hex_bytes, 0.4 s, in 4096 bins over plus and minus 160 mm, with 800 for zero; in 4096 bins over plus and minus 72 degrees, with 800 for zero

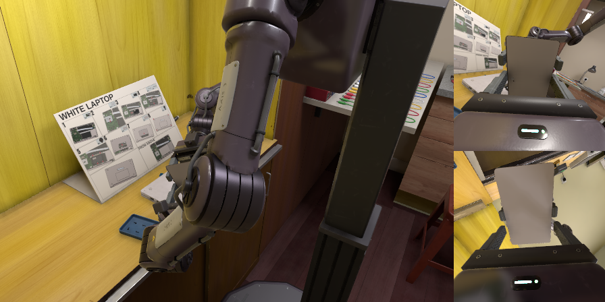R -70 533 728, -12 14 -98, 92 -36 -17, 102. L -60 565 714, 12 -14 98, 92 -36 -16, 90. Base. Camera 1501, 3 54 84, 100 -5 0

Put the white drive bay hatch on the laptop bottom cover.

7FB8037FF800800806254800800800800800800376800800800
